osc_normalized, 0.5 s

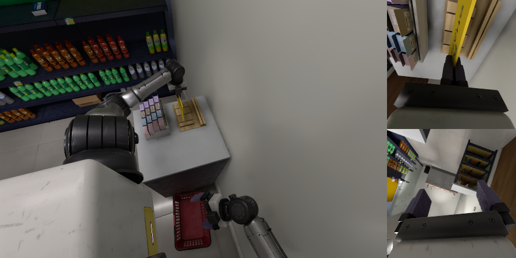R 210 72 241, -71 19 -68, 18 -88 -44, 94. L 255 675 234, 0 3 -100, 100 1 0, 2. Base. Head 74 60. Camera 178 64 895, 13 48 -87, 96 -27 0

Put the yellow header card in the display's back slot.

[0.000, 0.000, 0.000, 0.000, 0.000, 0.000, -1.00, -0.585, -0.017, 0.113, 0.041, -0.009, -0.007, 0.94, 0.000, 0.000, 0.000, 0.000, 0.000]
